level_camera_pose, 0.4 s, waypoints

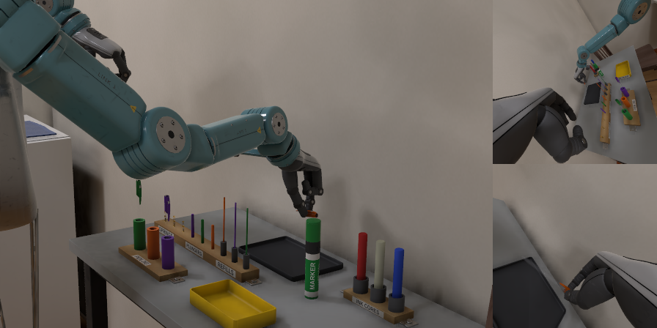R 119 489 1507, 15 99 2, 67 -11 73, 0, tips 15 38 124, 16 55 125, 6 44 66. L -283 295 1683, 10 99 -3, -96 10 24, 5, tips 18 -32 106, 18 -61 108, 6 -44 75. Base. Camera 1384, 0 26 97, 100 -1 0
R530622627515599502567489573000t500500500i500500500m500500500 L429574671510599497404510524005t500500500i500500500m500500500 B500500500

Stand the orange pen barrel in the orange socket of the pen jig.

R504610629551586503542473587000t501506498i501494498 L429574671510599497404510524006m500499500
